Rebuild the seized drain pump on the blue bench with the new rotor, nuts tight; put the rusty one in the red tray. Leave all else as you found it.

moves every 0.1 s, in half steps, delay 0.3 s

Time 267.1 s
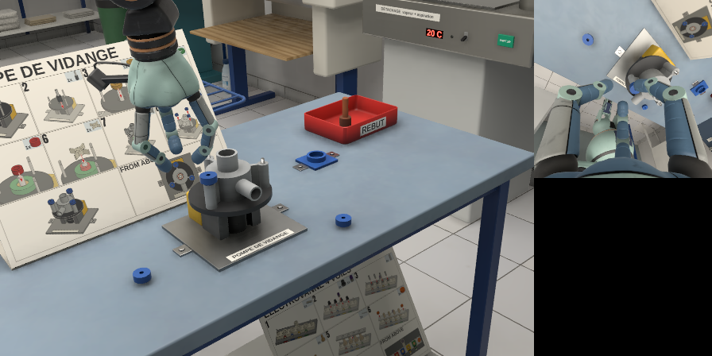C526 R462587445507599512560486579035t500475646i522513646m478512647e540500426

R474582482490406497500
R485580490490406497500
R492572494491404500500
R496562498491402500500
R498544499492404503500
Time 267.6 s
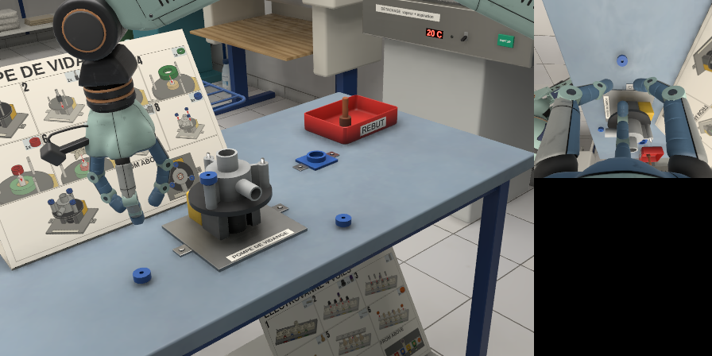C526 R449602434504600507474495596035t500475646i522512647m478512647e529515423

R500532500494404503500
R500518500495422502500
R500508500497458501500
hold
hold
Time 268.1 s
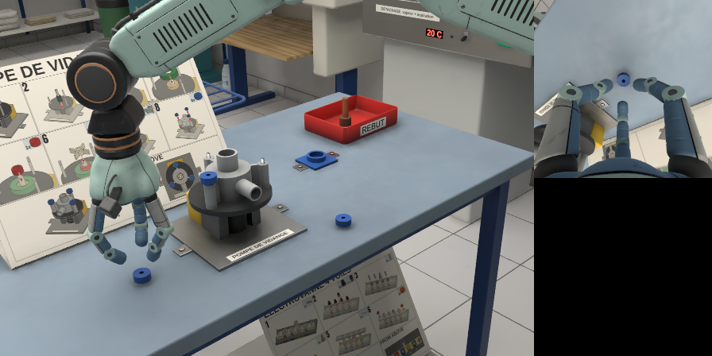C526 R448617433501600501408500540035t500475646i522512647m478512647e527520424

R499512502
R499526502
R499530502
R500530500
R500526500
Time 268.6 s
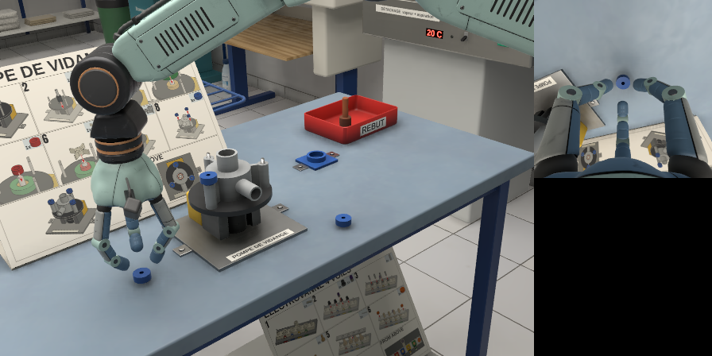C526 R447619433500600500403500522035t500475646i522512647m478512647e527521425

R500520500
R500510500
R500504500
hold
hold
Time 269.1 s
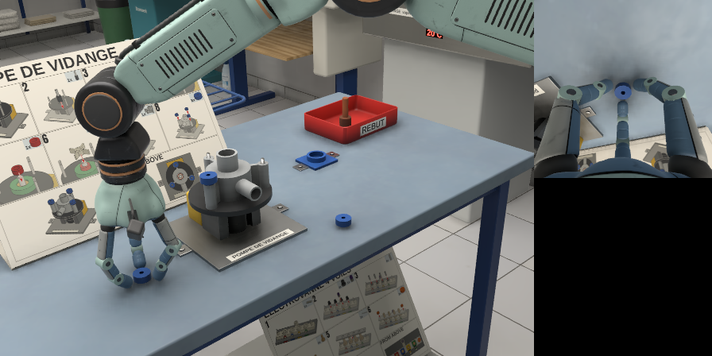C526 R447626433500600500403500523035t500475646i522512647m478512647e525525425

Rt500505500i496498500m505498500
hold
Ri496498500
Rt500505500i496498500m505497500
Ri496498500
Rt500505500i496498500m504497500
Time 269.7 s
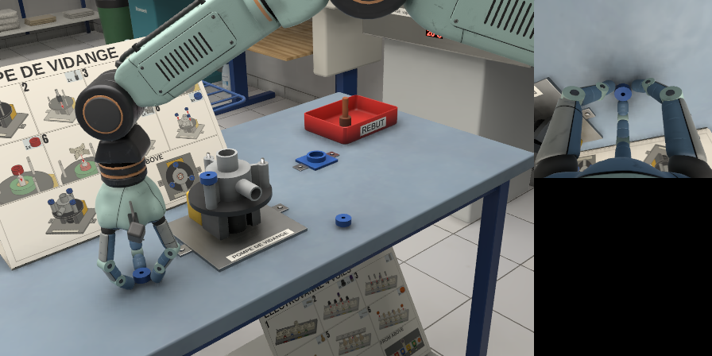C526 R447627433500600500403500523027t500479646i519511647m481511647e525525425

Rt500502499i497499498m503498498
Rt500505497i493496496m507496496
Rt500508496i489494494m511494494
Rt500508496
R500490500500494500500m511494494
R500470500500480500500
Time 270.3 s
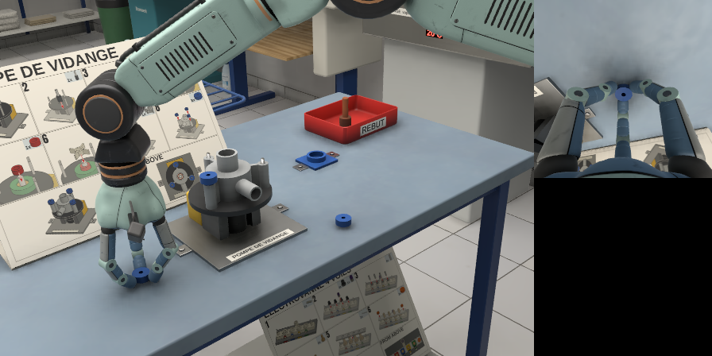C526 R447627433500600500403500523021t500482647i517510646m484509647e525525425

R502448501500456500500
R503426504500428500500
R506406510500408500500
R511392522500402500500
R522394539500400500500
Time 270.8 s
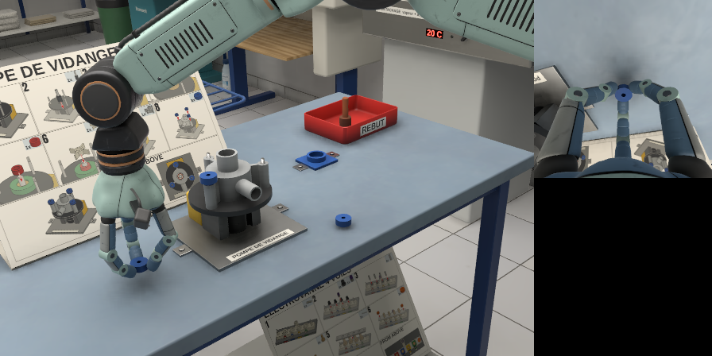C526 R447621433500600500400500506020t500483646i516509646m485509646e526522425

R533402558500400500500
R542426579501402498500
R551454597501400498500
R556482604501400498500
R557500607500398500500
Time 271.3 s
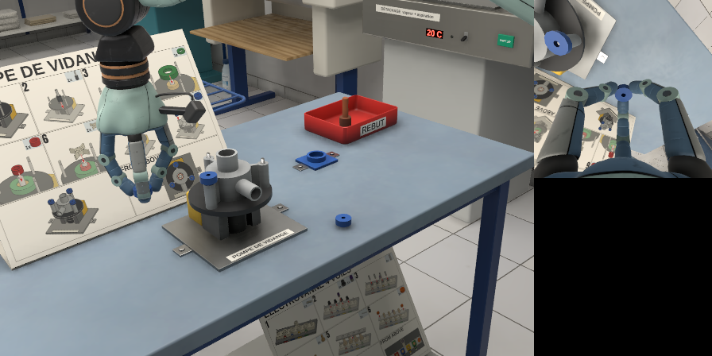C526 R452594442499600500433500426020t500483646i516509646m485509646e535508428

R552514595500400500500
R542524579502400501500
R528530553502400501500
R516530529503398499500
R505522512503422499500
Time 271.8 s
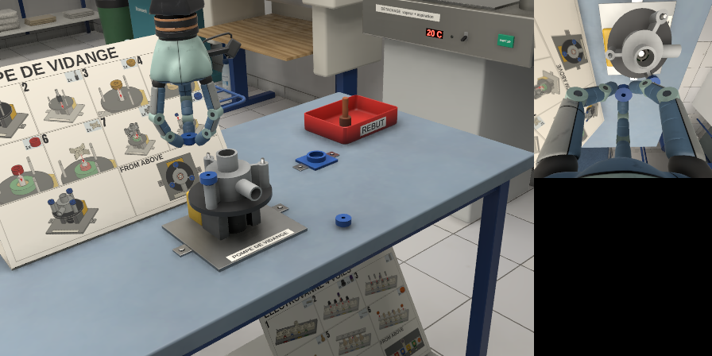C526 R466589468500600499519499402020t500483646i516509646m485509646e544501440

R501512503500462500500
hold
hold
Rm510493495
R499502502
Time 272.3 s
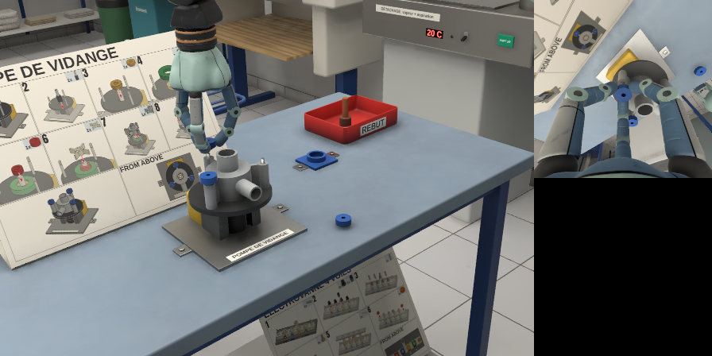C526 R470595476500600500580500440020t500483646i516509646m485509646e545502443

R498506504
R497508505
R498510504
R499512502
R500510500
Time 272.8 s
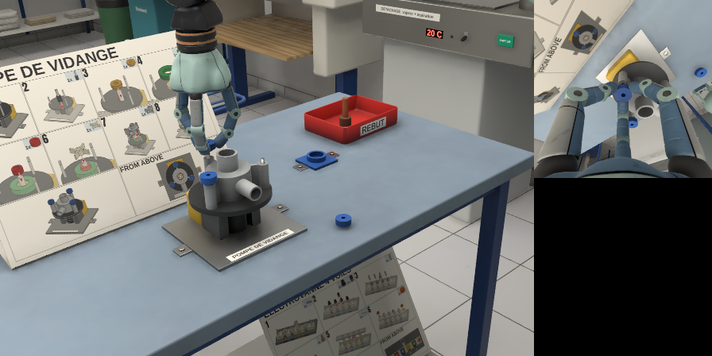C526 R470596477500600500580500440020t500483646i516509646m484509646e545502444

hold
R500506500
hold
hold
R499500502501548498500
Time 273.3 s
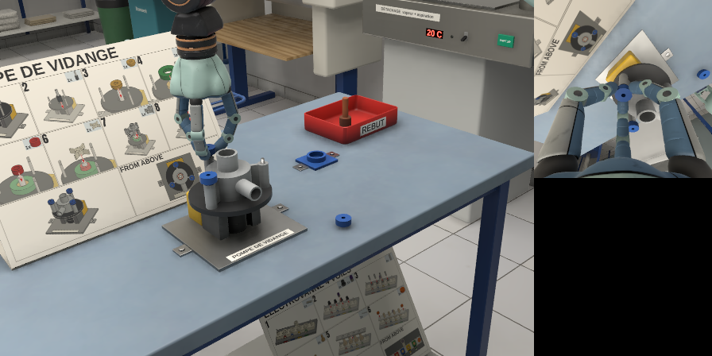C526 R470599477500600500580500440020t500483646i516509646m484509646e544504444

R501498503499598497500
R501498503495618493500
R501500503493620487500
R499498502493618483500
R499498502494618481500
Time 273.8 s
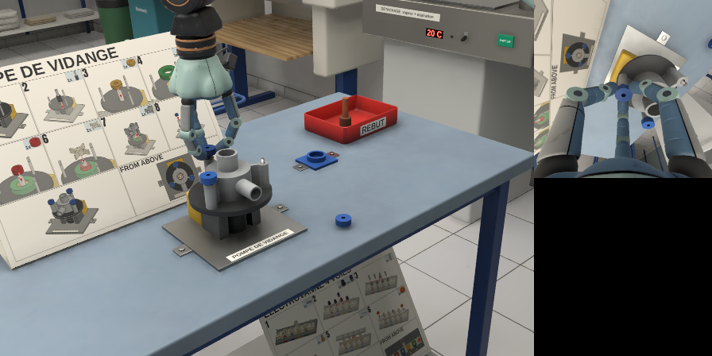C526 R470598477501600499544499410020t500483646i516509646m484509646e544504444

R501498503499620484500
R502498501506618485500i488497495
R500498500507616486500
R500496500507618486500
R500496500509620487500
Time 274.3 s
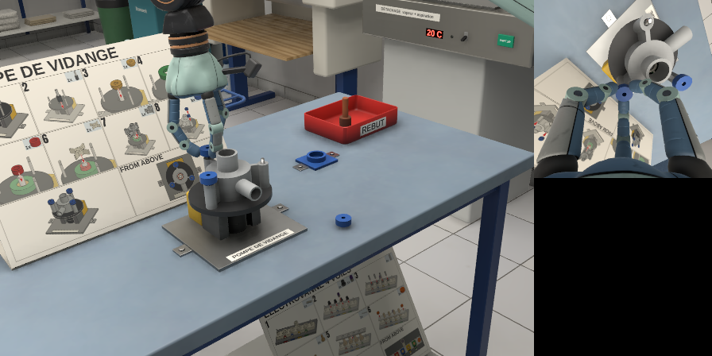C526 R470598477509599490438497421020t500483646i517509647m485510646e540511447

R500496500509616487500
R500496500509618487500
R500496500510618485500
R500496500510618485500
R500496500509618487500
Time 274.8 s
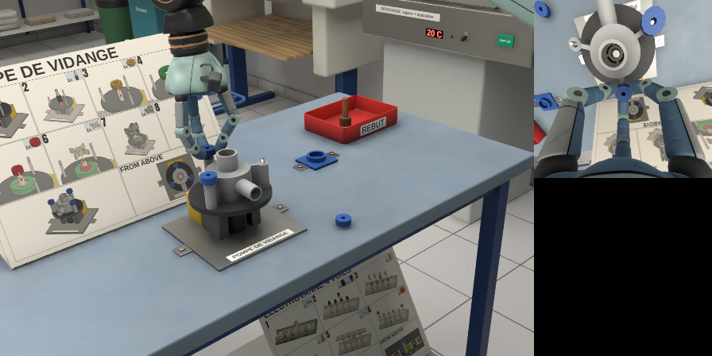C526 R470598477509599489403511520020t500482646i517509647m485509646e540511448

R500496500509618487500
R499498502510618485500
R499498502510618485500
R499496502509618487500
R499496502509616487500i490498496m511492494
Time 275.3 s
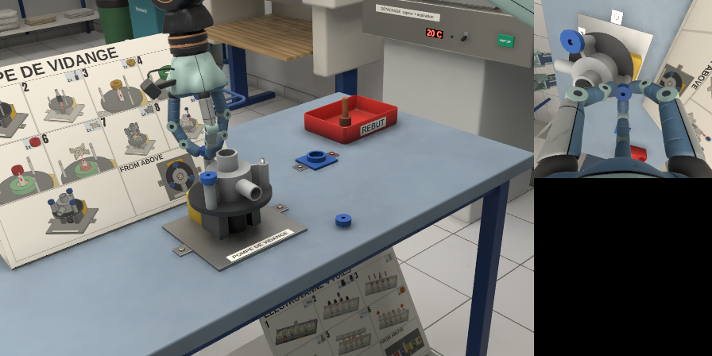C526 R470598477509599488476513596020t500482646i516508646m484509646e540511448

R500498500510618485500
R500498500510620485500
R499498502510618485500
R501498503510616485500
R500496500510608485500
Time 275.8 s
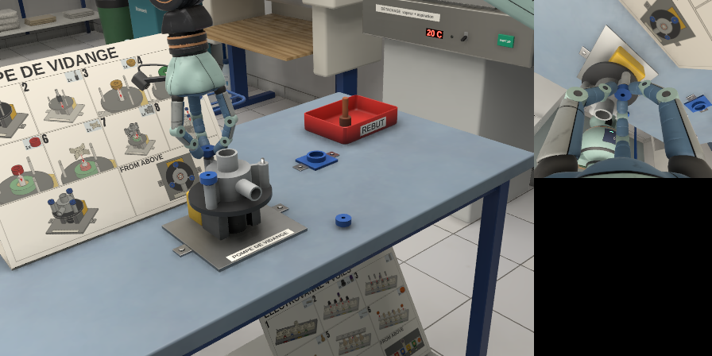C526 R470598477509599488576501565020t500483646i515509646m483509647e540512448

R500496500506570489500
R500498500502526496500i491496496m514492493
hold
hold
R502498501498498499500t500504499i493496497m510494495
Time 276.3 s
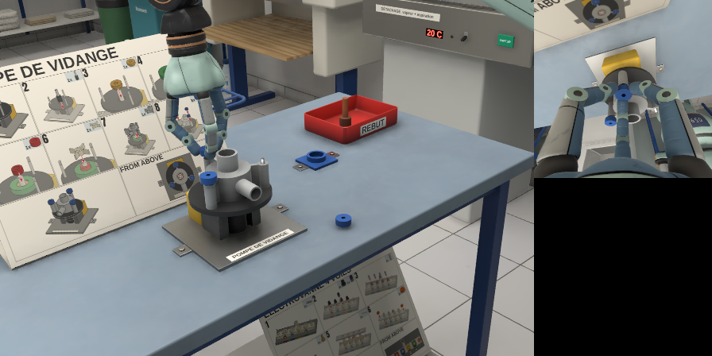C526 R470598477509599488598489485020t500484645i515510646m483509647e540512448

R503496499498496499500t500501499i498499499m503498498
R503496499500494500500t500499500i501501500m499501500
R503496499499486502500t500497500i503502500m497502500
R501494498495448506500m497502500
R500492500490408511500
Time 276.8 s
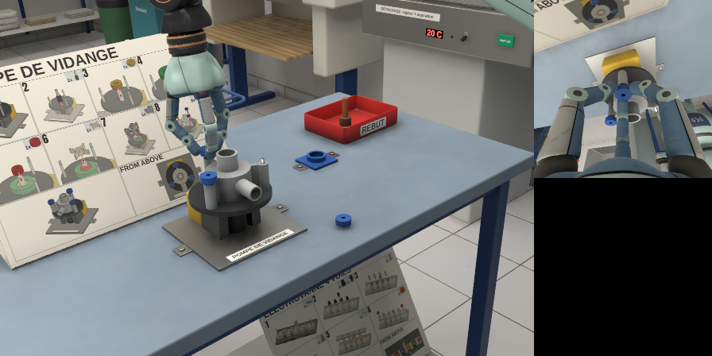C526 R470598477509599488599489487021t500482646i516510646m482509648e540512448

R500496500488388514500i501501500
R500498500490384515500t500499500i501500500
R500500500490384515500t500498500i501500500m500500499
R500500500490384515500t500498501i501500500
R500500500488384514500i501500500
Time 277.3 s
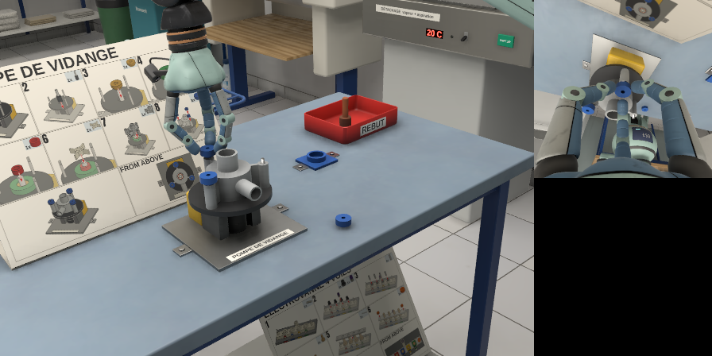C526 R470597477509599488585499553027t500480646i518512646m479511648e540512448

R500500500488382514500
R500502500490386515500t500499500i501500500
R500500500490386515500m501500500
R502498501488384514500
R500500500488384514500
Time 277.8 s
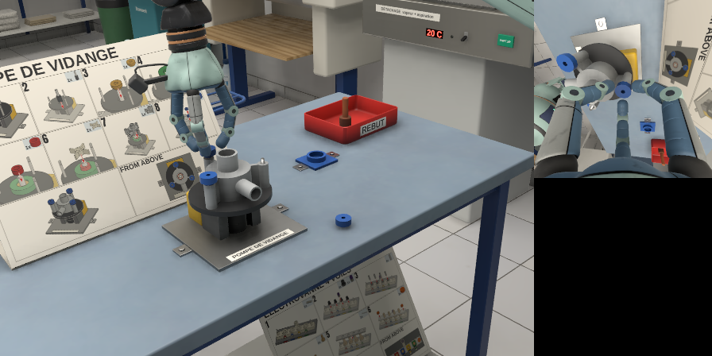C526 R470597477509599488492513599029t500478647i519512646m480511647e540512448

R500500500490384515500
R500500500490384515500
R500500500490384515500
R500500500490386515500
R500500500490386515500
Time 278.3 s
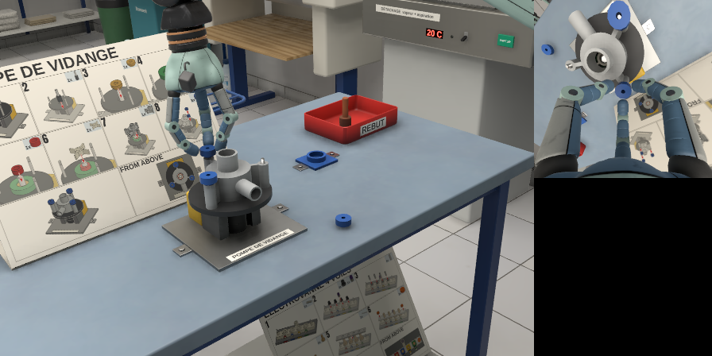C526 R470597477509599488408513537030t500477647i520512646m480511647e540512448

R500500500491384513500
R500500500491384513500
R500500500488384514500
R500500500488384514500
R500500500490384515500
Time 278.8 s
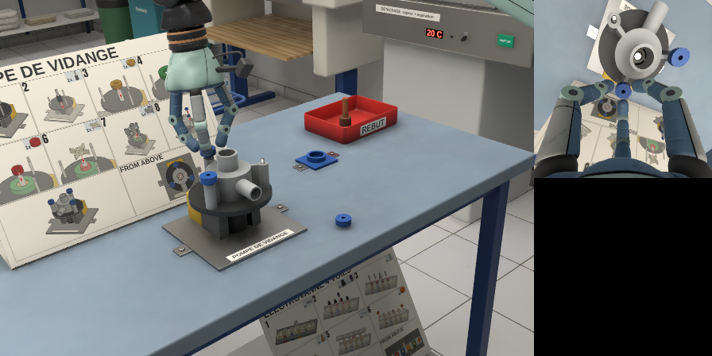C526 R470597477510599488424500435030t500477647i520512646m480511647e540512448

R500500500490384515500
R500502500490384515500
R500506500490386515500
R500508500491392513500
R500504500494432508500
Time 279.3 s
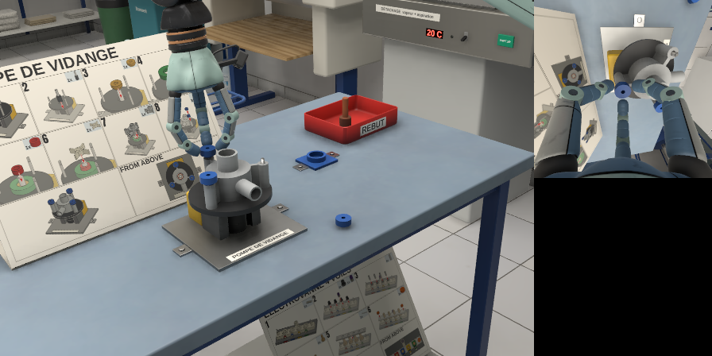C526 R470597477510599488523486404030t500477647i520512646m480511647e540512448

R500502500498476504500
R500500500
hold
Rt500505500i496497500m504498500
hold
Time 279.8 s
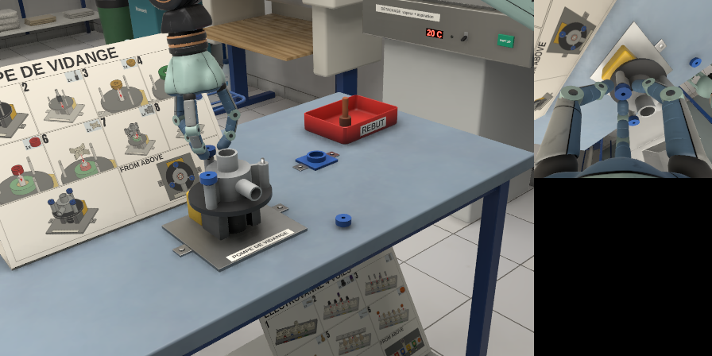C526 R470598477510599488576485436030t500477647i520512646m480511647e540512448

Rt500505500m505497500
R500500500500504500500t500505500i496498500m501500500
R500500500501514498500t500501499i498499499m502499499
R500500500504552493500t500504498i494497497m506496497
R500502500508594489500t500506496i492496495m509494495
R500500500510614485500t500507497i491496496
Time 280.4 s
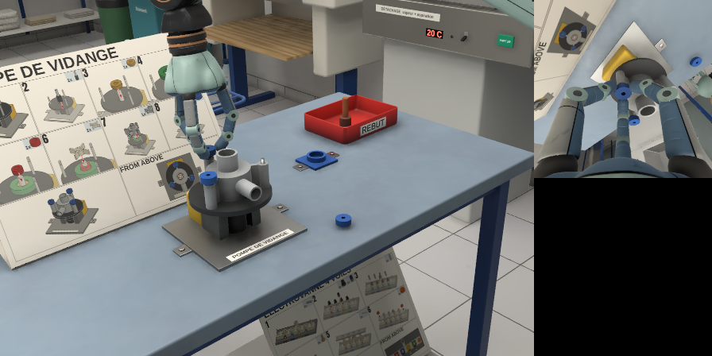C526 R470598477509599488575485435022t500481647i517509647m483510647e540512448

R500500500510616485500t500507497i490496496m509494496
R500500500510616485500t500508497i489495495m509494496
R502498501511618483500i488495494m509493496
R502500501509616482500
R500500500511616483500
